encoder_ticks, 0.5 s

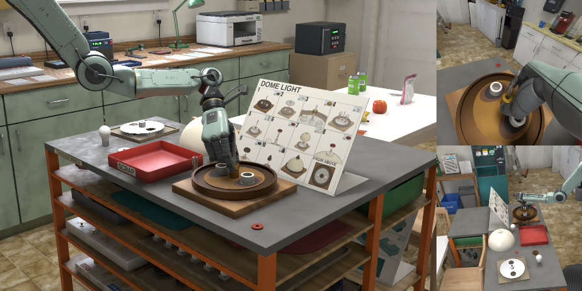R joints 0 27 61 -41 -93 130, 650 -156 92, 30 -19 -93, -55 -84 0, 22, tips 20 28 148, 20 85 150, 8 52 89, -13 49 80. Torso joints 836. Base. Camera 147 -1456 606, 32 90 -31, 94 -33 -1
2047,2351,2737,1579,987,3530,22,20,28,148,20,85,150,8,52,89,-13,49,80,836,0,0,2048

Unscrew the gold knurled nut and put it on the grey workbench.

2051,2454,2563,1623,926,3706,0,20,36,148,21,75,149,7,52,87,-13,49,78,836,0,0,2048
